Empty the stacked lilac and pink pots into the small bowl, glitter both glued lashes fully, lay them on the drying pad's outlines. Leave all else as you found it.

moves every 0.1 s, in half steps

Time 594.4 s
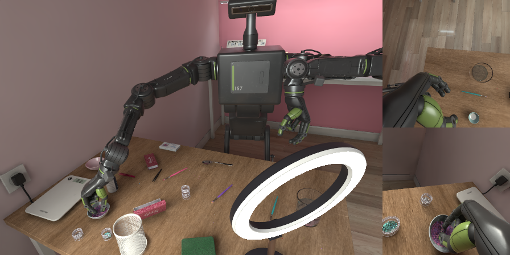C526 R403646398503599486402500481001t515535623i516560625m507544568r490541560l478540554e443571480 L573597417444577468423438487046t515484624i524423625m506422625r490460566l479461559e652546431

R502500501
hold
R501500503
R503500503497500501500
R503500503
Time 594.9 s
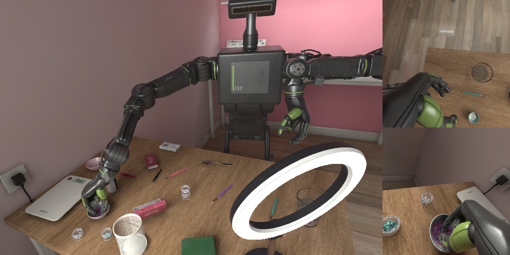C526 R403647398502599485402500481001t515535623i516560625m507544568r490541560l478540554e443572480 L573597417444577468423438487046t515484624i524423625m506422625r490460566l479461559e652546431

R501500503
hold
hold
hold
R501498503
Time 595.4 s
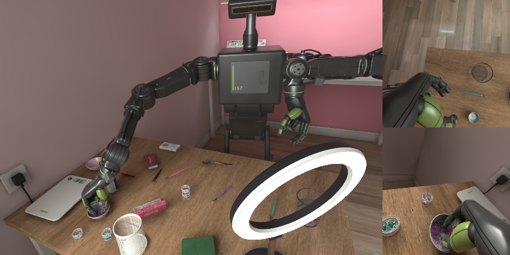C526 R403647398502599485402500481001t515535623i516560625m507544568r490541560l478540554e443572480 L573597417444577468423438487046t515484624i524423625m506422625r490460566l479461559e652546431

R502498505
R501496507
R501496507503502499500
R501496507
R502496505500500500500
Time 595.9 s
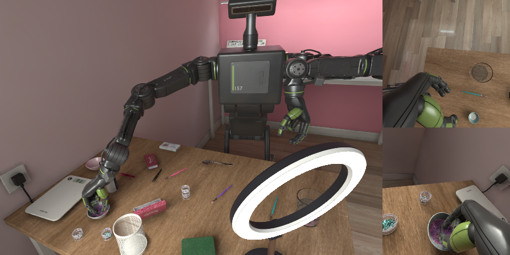C526 R403647400503599487402500482001t515535623i516560625m507544568r490541560l478540554e443572481 L573597417444577468423438487046t515484624i524423625m506422625r490460566l479461559e652546431

R500496504
R500498504
R501498507
hold
R500496504
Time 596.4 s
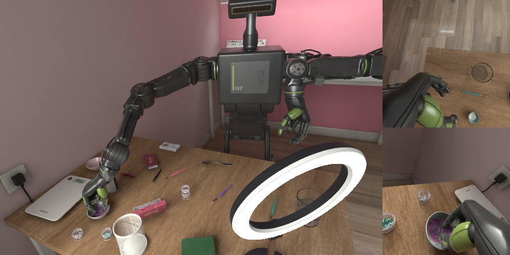C526 R403647400503599486402500482001t515535623i516560625m507544568r490541560l478540554e442572482 L573597417444577468423438487046t515484624i524423625m506422625r490460566l479461559e652546431

R500496504
R502496505
R502496505t500501500i500499500l501500500
R500496504t500501500i500499500
R500496504t500497501i500503501m499500506r500499506l500499505
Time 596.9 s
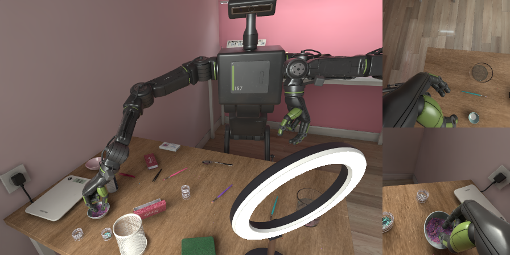C526 R402647401503599486402500482000t515536623i516559625m507544568r490541560l479540555e441571483 L573597417444577468423438487046t515484624i524423625m506422625r490460566l479461559e652546431

Rt500501500i500499500m499500505r500499505l500499504
Rt500497501i500501501m500500502r500500502l500500502
Rm500500502r500500502l501500501
hold
hold
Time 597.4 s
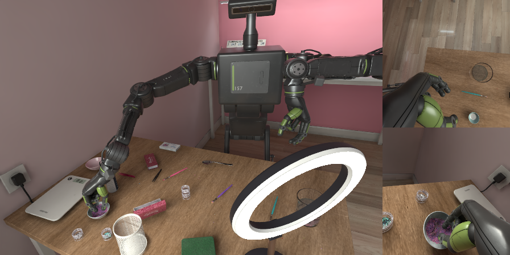C526 R402647402503599486402500482002t515534624i516559626m506543574r490540566l479539559e441571483 L573597417444577468423438487046t515484624i524423625m506422625r490460566l479461559e652546431

Ri499501500l500500501
Rt499498500
Ri499502500
hold
hold
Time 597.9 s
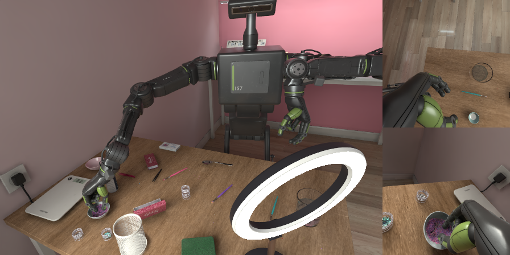C526 R402647401503599486402500482003t515534624i516560625m506543574r490540566l478539560e441571483 L573597417444577468423438487046t515484624i524423625m506422625r490460566l479461559e652546431

hold
hold
Rt499498501
hold
hold
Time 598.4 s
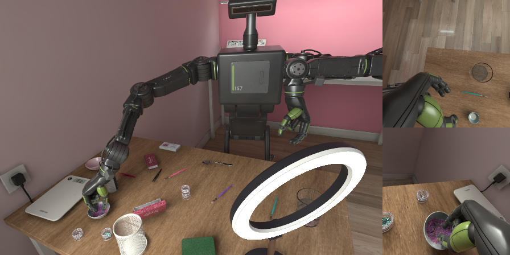C526 R402647401503599486402500482003t515534624i516560625m506543574r490540566l478539560e441571483 L573597417444577468423438487046t515484624i524423625m506422625r490460566l479461559e652546431

Rt500498501
hold
hold
Rt500498500
hold
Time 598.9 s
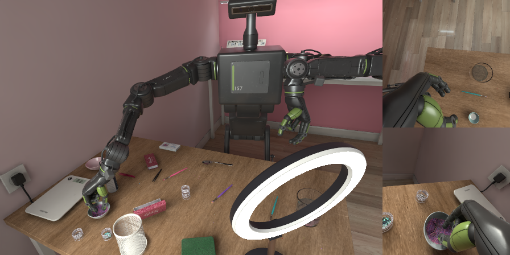C526 R402647402503599486402500482003t515534625i516560625m506543574r490540566l478539560e441571483 L573597417444577468423438487046t515484624i524423625m506422625r490460566l479461559e652546431

hold
hold
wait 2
Rt500498500
hold
hold
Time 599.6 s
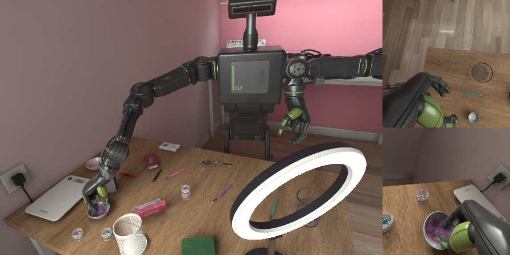C526 R402647402503599486402500482004t515533624i516560625m506543574r490540566l478539560e441571483 L573597417444577468423438487046t515484624i524423625m506422625r490460566l479461559e652546431

hold
hold
hold
Ri500501501
hold
hold
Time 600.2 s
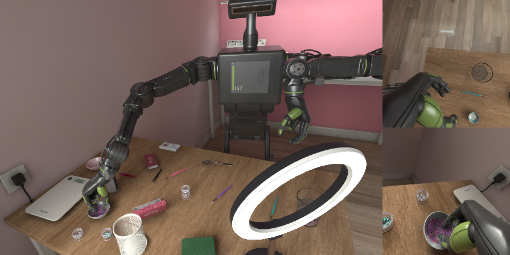C526 R402647402503599486402500482004t515533624i516560626m506543574r490540566l478539560e441571483 L573597417444577468423438487046t515484624i524423625m506422625r490460566l479461559e652546431

Rt500499501
hold
hold
Ri499501500
Rt499499500
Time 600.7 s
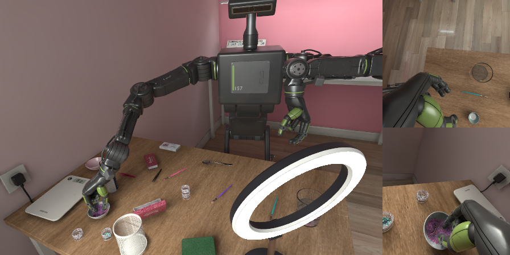C526 R402647402503599486402500482004t515533625i516560626m506543574r490540566l478539560e441571483 L573597417444577468423438487046t515484624i524423625m506422625r490460566l479461559e652546431

hold
hold
Ri500501499
hold
hold
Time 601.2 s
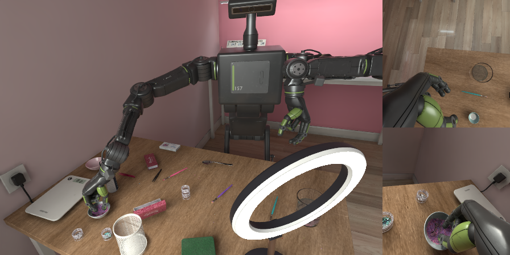C526 R402647401503599486402500482004t515533625i516560625m506543574r490540566l478539560e441571483 L573597417444577468423438487046t515484624i524423625m506422625r490460566l479461559e652546431

Ri500500501
Rt500501500i500502501
Rt501506498i501497499m500500499r500500498l500500499
Rt501507499m500500497r500500497l500500497
Rt500499500i499500500m500500499r500500499l501500500
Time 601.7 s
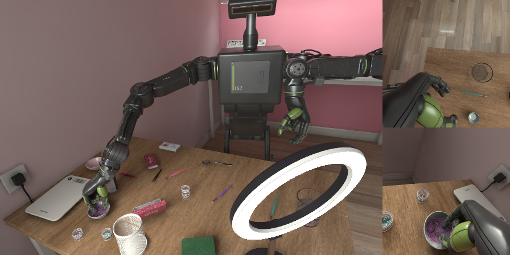C526 R402647402503599486402500482000t515537623i516558624m506543573r490540565l478539558e441571483 L573597417444577468423438487046t515484624i524423625m506422625r490460566l479461559e652546431

Ri499502501m500500501r500500501l501500501
R502492501
R501490503t500497501
R502490501
R502490501
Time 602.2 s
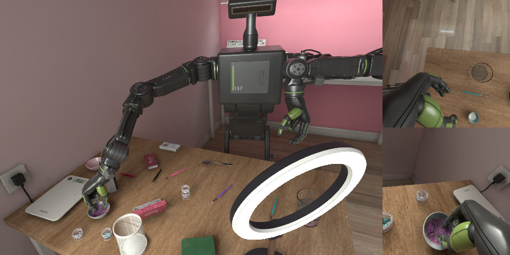C526 R402646402503599486402500482003t515533625i516560625m506543574r490540566l479539559e441571483 L573597417444577468423438487046t515484624i524423625m506422625r490460566l479461559e652546431

R503488499502498501500
R503486497504498502500
R505486493506496502500
R506484490510494502500
R506484490512494503500
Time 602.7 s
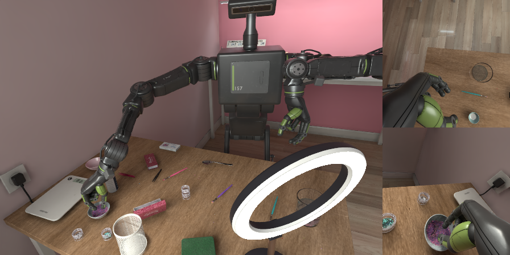C526 R403644400502600491402500479004t515533625i516560625m506543574r490540566l479539559e442570481 L573597417444577468423438487046t515484624i524423625m506422625r490460566l479461559e652546431

R507484488511494505500
R507484488509496504500
R507484488507496503500
R505486487
R507488488502498501500
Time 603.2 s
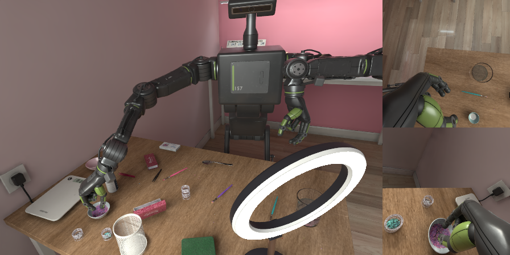C526 R404641396500600499403500475004t515533625i516560625m506543574r490540566l479539559e446569475 L573597417444577468423438487046t515484624i524423625m506422625r490460566l479461559e652546431

R505492493
hold
hold
hold
hold
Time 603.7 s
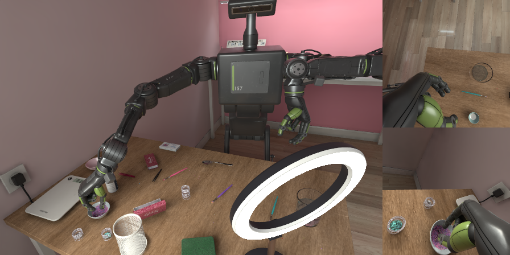C526 R404640395500600500403500474004t515533625i516560625m506543574r490540566l479539559e447569474 L573597417444577468423438487046t515484624i524423625m506422625r490460566l479461559e652546431

hold
hold
hold
hold
hold
hold
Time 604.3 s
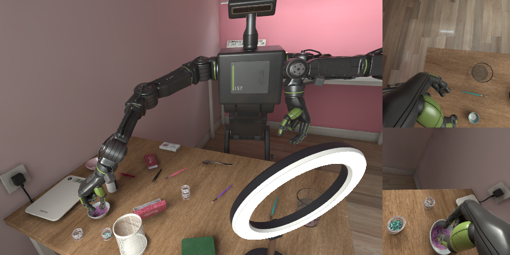C526 R404640395500600500403500474004t515533625i516560625m506543574r490540566l479539559e447569474 L573597417444577468423438487046t515484624i524423625m506422625r490460566l479461559e652546431

hold
hold
hold
R502500501t500506499i500497500
R502502501t500507499i501495500
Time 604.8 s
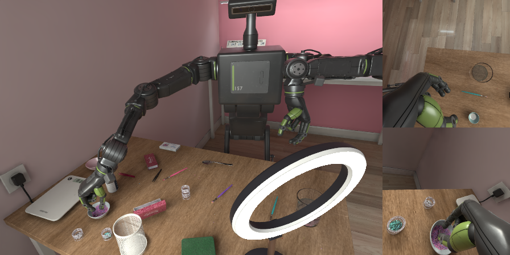C526 R404640395500600500403500474001t515535624i516559626m506543574r490540566l479539559e447570474 L573597417444577468423438487046t515484624i524423625m506422625r490460566l479461559e652546431

R504504500t500506500
R502504501t500504500i501495500
R502504501t500503500i500495500
R504504502t500504500
R504504500t500505498i500495498m500500499r500500499l500500499
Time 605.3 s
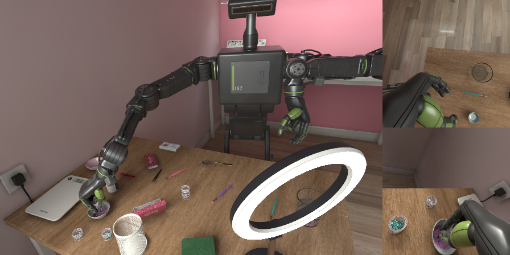C526 R405642395500600500403500474000t515541625i516553626m506543574r490540566l479539559e448571473 L573597417444577468423438487046t515484624i524423625m506422625r490460566l479461559e652546431

R502504501t500506498i501494498m500500497r500501498l500500498
R504504502t500506498r500500497l500500497
R504504502m500500497r500500497
Rm500500497r500500497l500501498
Rr500501498
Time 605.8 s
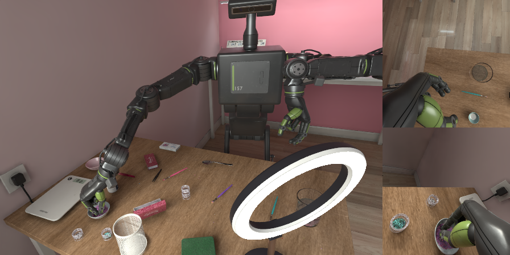C526 R405644395500600500403500474000t515542624i516553626m506544569r490540562l478540556e449572473 L573597417444577468423438487046t515484624i524423625m506422625r490460566l479461559e652546431

hold
Rt501505499i501495499m500500499r500501499
hold
Rt500504498
hold
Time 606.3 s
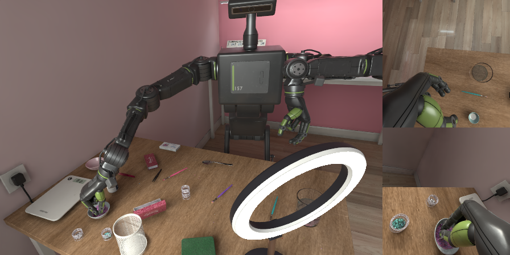C526 R405644395500600500403500474000t515541624i517553626m506544568r490541561l478540555e449572473 L573597417444577468423438487046t515484624i524423625m506422625r490460566l479461559e652546431

hold
R501498503
R501500503501502498500
R502502501
R502504501i501496499
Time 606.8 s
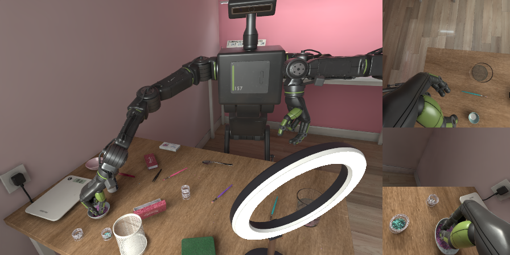C526 R405645395501600500403501475000t515541624i517552626m506544568r490541561l478540555e450573472 L573597417444577468423438487046t515484624i524423625m506422625r490460566l479461559e652546431

R501504503l501500499
R504502502
R504500502
R503500503
R501500503
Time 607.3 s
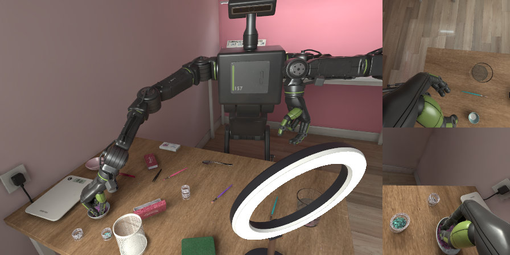C526 R405646395501600500403501475000t515541624i517552626m506544568r490541560l479540555e450573472 L573597417444577468423438487046t515484624i524423625m506422625r490460566l479461559e652546431

R501500503t500505499
R504500502i500496498
R502500501t500506499
R502500501i500495498
Rt501506499
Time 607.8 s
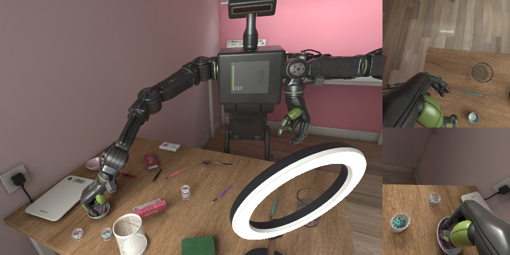C526 R405647395501600500403501475000t514542624i516553626m506544568r490541560l479540555e451574471 L573597417444577468423438487046t515484624i524423625m506422625r490460566l479461559e652546431

hold
hold
hold
hold
hold
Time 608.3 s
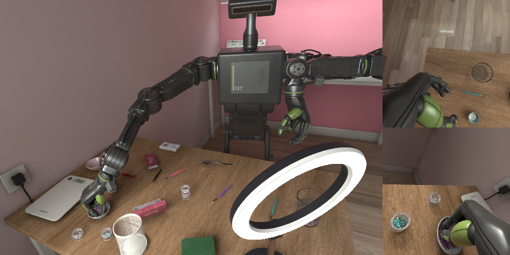C526 R405647395501600500403501475000t514542625i516553626m506544568r490541560l479540555e451574471 L573597417444577468423438487046t515484624i524423625m506422625r490460566l479461559e652546431

hold
hold
hold
hold
hold
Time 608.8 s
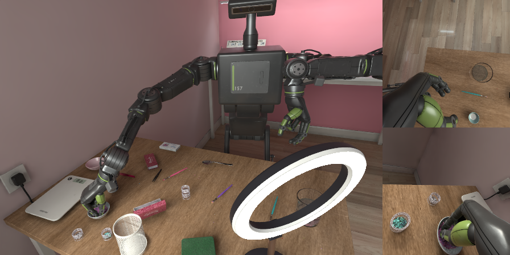C526 R405647395501600500403501475000t514542625i516553626m506544568r490541560l479540555e451574471 L573597417444577468423438487046t515484624i524423625m506422625r490460566l479461559e652546431

hold
hold
hold
hold
hold
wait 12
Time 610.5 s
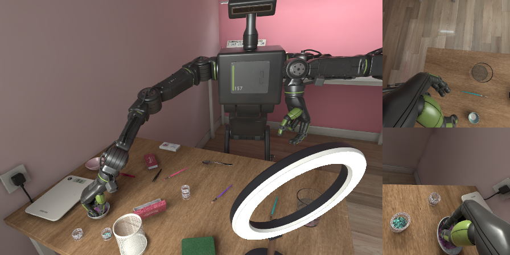C526 R405647395501600500403501475000t514542625i516553626m506544568r490541560l479540555e451574471 L573597417444577468423438487046t515484624i524423625m506422625r490460566l479461559e652546431

hold
hold
hold
hold
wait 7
R500498504
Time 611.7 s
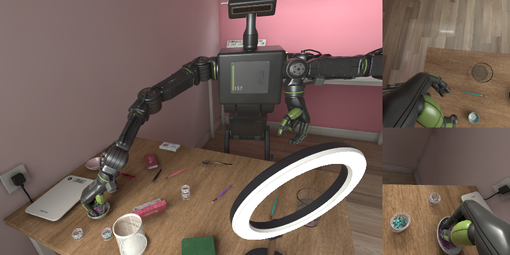C526 R405647395501600500403501475000t514542625i516553626m506544568r490541560l479540555e451574471 L573597417444577468423438487046t515484624i524423625m506422625r490460566l479461559e652546431

hold
R502498505
R502498505499498502500
R500498504
R500498504
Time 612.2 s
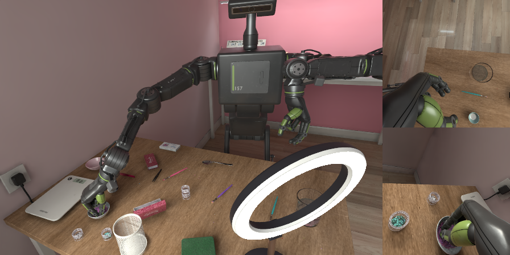C526 R404647395500600500403500474000t514542625i516553626m506544568r490541560l479540555e450574472 L573597417444577468423438487046t515484624i524423625m506422625r490460566l479461559e652546431

R500498504
R500498504
R500498506
R500498506
R500498506
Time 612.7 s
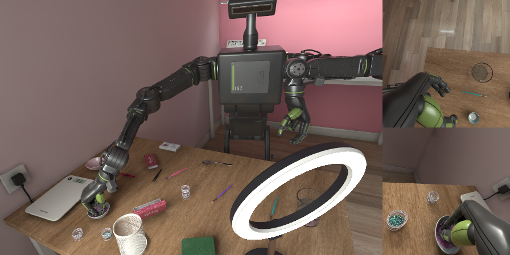C526 R404647396500600500403500474000t514542625i516553626m506544568r490541560l479540555e449574473 L573597417444577468423438487046t515484624i524423625m506422625r490460566l479461559e652546431

hold
R500498504
R500496504
R500496504
R500496504
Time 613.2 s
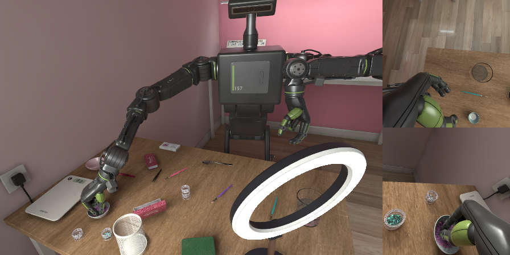C526 R404647397500600500403500474000t514542625i516553626m506544568r490541560l479540555e448574474 L573597417444577468423438487046t515484624i524423625m506422625r490460566l479461559e652546431

hold
hold
hold
hold
R504494502
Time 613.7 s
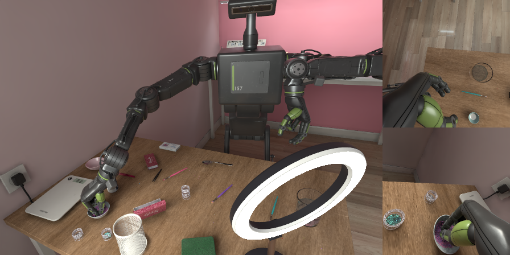C526 R403647397500600500403500474000t514542625i516553626m506544568r490541560l479540555e448574474 L573597417444577468423438487046t515484624i524423625m506422625r490460566l479461559e652546431

R504492502
hold
R502492501
R502490501
R504488502
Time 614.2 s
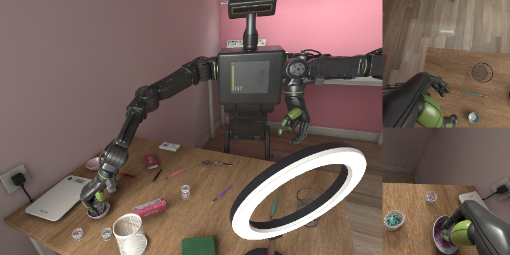C526 R404646397500600500403500474000t514542625i516553626m506544568r490541560l479540555e448573474 L573597417444577468423438487046t515484624i524423625m506422625r490460566l479461559e652546431

R503488503
R501488503
R501490503
R502492501
hold
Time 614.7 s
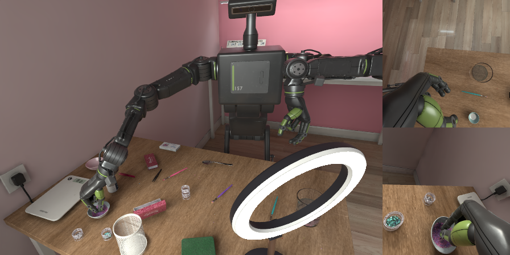C526 R404644397500600500403500474000t514542625i516553626m506544568r490541560l479540555e447572475 L573597417444577468423438487046t515484624i524423625m506422625r490460566l479461559e652546431

R504496502t501505498i501495499
hold
Rt501504498
Ri501496498
R501496503500504500500t501502499i500498499m500500501r500500501l500500501
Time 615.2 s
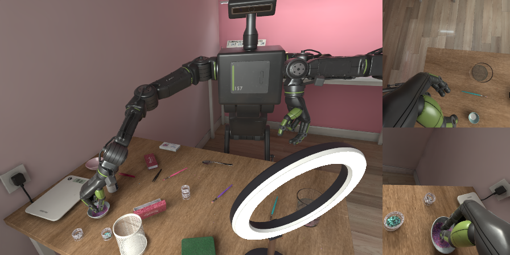C526 R404644397500600500403500474000t514541624i517552626m506544568r490541560l479540555e447572475 L573597417444577468423438487046t515484624i524423625m506422625r490460566l479461559e652546431

R500492504500510500500t501495500i499506501m500500503r500500502l500500502
R500490506500514500500t501488500i498516501m500500505l500499504
R497488507500514500500t501486499i498518500m500500505r500500502l500499504
R500490506500510500500r500500502
Rr500500502
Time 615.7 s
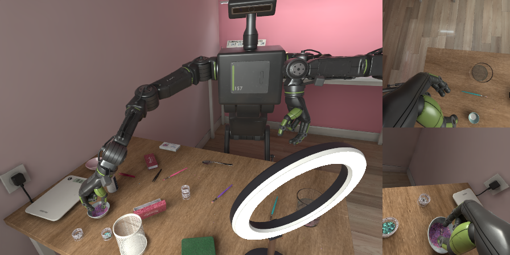C526 R403642398500600500401500485013t515527624i515566626m506544574r490541563l478539559e448571474 L573597417444577468423438487046t515484624i524423625m506422625r490460566l479461559e652546431

Rt500498500r500500502
hold
Rt500501500r500499501
Rt500501500r500499501
hold
hold
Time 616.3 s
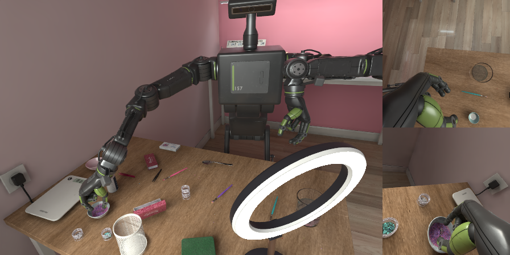C526 R403642398500600500401500485015t515526624i515568625m506544574r490540566l478539560e448571473 L573597417444577468423438487046t515484624i524423625m506422625r490460566l479461559e652546431

hold
hold
hold
hold
hold
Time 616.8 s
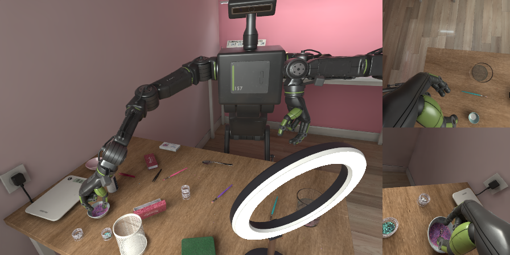C526 R403642398500600500401500485015t515526624i515568625m506544574r490540566l478539560e448571473 L573597417444577468423438487046t515484624i524423625m506422625r490460566l479461559e652546431

hold
hold
hold
hold
hold
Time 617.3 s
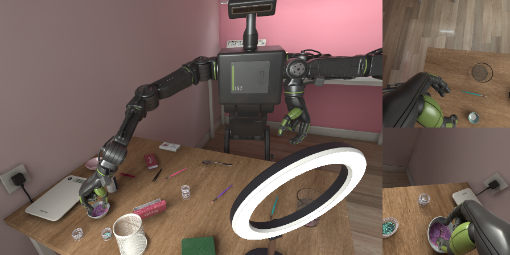C526 R403642398500600500401500485015t515526624i515568625m506544574r490540566l478539560e448571473 L573597417444577468423438487046t515484624i524423625m506422625r490460566l479461559e652546431

hold
R500498506496502500500
R499498513489500500500e478490528
R499498519486500498500e470488537
R501498520486500498500e472492536
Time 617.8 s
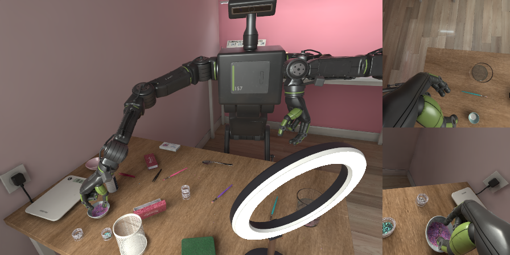C526 R403643399500600495401500485015t515526624i515568625m506544574r490540566l478539560e444570479 L573597417444577469423438487046t515484624i524423625m506422625r490460566l479461559e652546431

R501500518486500498500
R500498515488500497500
R501498509493500497500
hold
hold
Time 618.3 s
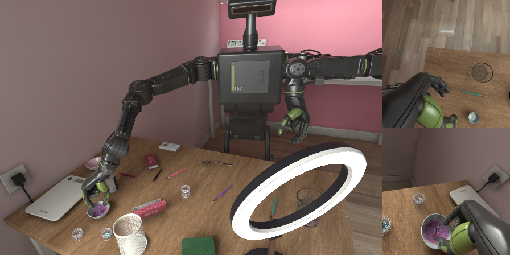C526 R402643402502599485401500485015t515526624i515568625m506544574r490540566l478539560e440569485 L573597417444577468423438487046t515484624i524423625m506422625r490460566l479461559e652546431

R504496502
hold
hold
hold
hold
